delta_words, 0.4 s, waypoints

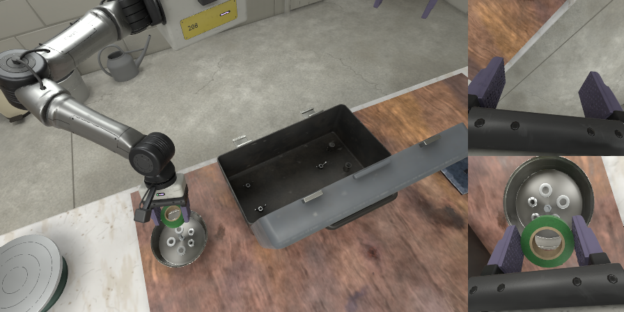R -209 614 224, 3 89 -45, -100 0 -7, 61. L 354 377 622, -10 99 -14, -83 0 55, 94. Camera 732, -8 84 53, 100 10 0

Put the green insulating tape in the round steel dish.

R right 1 down 17 near 22 close 6 L down 1 near 1
